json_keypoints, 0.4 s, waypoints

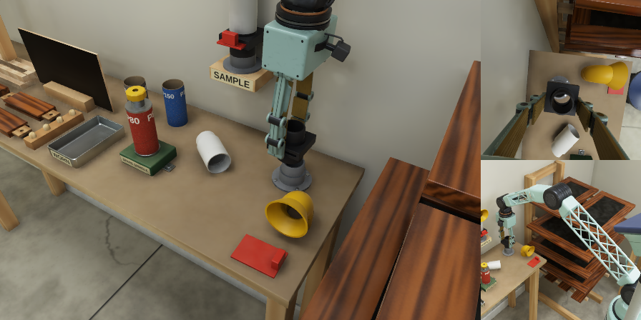R 1011 -11 940, -1 2 -100, -100 3 1, 75. Camera 432 -264 1409, 64 41 -65, 54 -84 0
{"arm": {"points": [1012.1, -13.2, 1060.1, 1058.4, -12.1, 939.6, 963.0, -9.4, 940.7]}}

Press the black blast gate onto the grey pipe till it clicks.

{"arm": {"points": [1019.6, -18.3, 1047.4, 1063.4, -16.8, 927.6, 977.2, -17.4, 927.1]}}
